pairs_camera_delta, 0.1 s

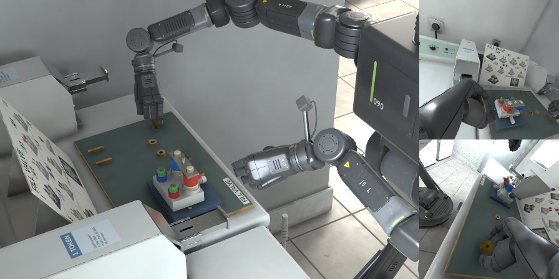R -147 -57 1955, 4 80 59, 21 57 -79, 22, tips 15 21 124, 15 73 125, 6 43 74, -10 40 66, -21 39 60. L 72 49 1502, -41 7 91, 85 -33 41, 6, tips 15 -31 124, 15 -63 126, 6 -43 74, -10 -40 66, -21 -39 59. Base. Camera 1141, -3 -81 -59

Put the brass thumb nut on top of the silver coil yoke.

R: position x=+0 y=+1 z=+0 grip=-4 thumb thumb_x=+0 thumb_y=+5 thumb_z=+0 index index_x=-1 index_y=-4 index_z=+0 middle middle_x=+0 middle_y=+0 middle_z=-1 ring ring_x=+0 ring_y=+0 ring_z=+0 little little_x=+0 little_y=+0 little_z=-1 | L: position x=+0 y=+0 z=+0 grip=+1 thumb thumb_x=+0 thumb_y=+0 thumb_z=+0 index index_x=+0 index_y=+0 index_z=-1 middle middle_x=+0 middle_y=+0 middle_z=+0 ring ring_x=+0 ring_y=+0 ring_z=+0 little little_x=+0 little_y=+0 little_z=+0 | base forward=+0 left=+0 turn_left=+0.0
